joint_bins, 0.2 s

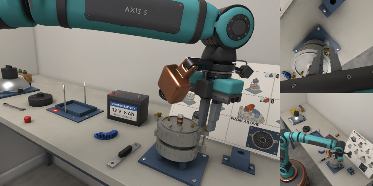R joints 38 11 83 0 86 158, 622 -440 129, 0 0 -100, -28 -96 0, 16. Base. Camera 214 -583 318, 71 65 -29, 69 -72 5

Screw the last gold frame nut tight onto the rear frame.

128 128 128 128 128 43 37 128 128 128
